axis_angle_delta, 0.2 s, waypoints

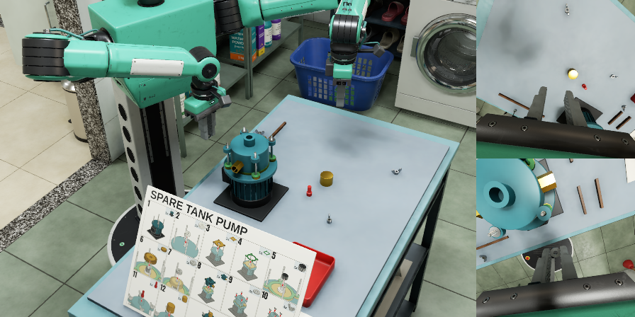R 445 -62 224, 0 -1 -100, 23 -97 1, 16. L 574 292 260, 0 0 -100, 73 -69 0, 30. Base. Camera 1564 -676 1123, -67 42 -61, 56 83 -4

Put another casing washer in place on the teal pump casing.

right position: 3.3 1.1 3.5; rotation: 0.00 0.01 1.00 14.8; gripper: 0.9
left position: 0.0 0.0 0.0
base: 0.0 0.0 0.0
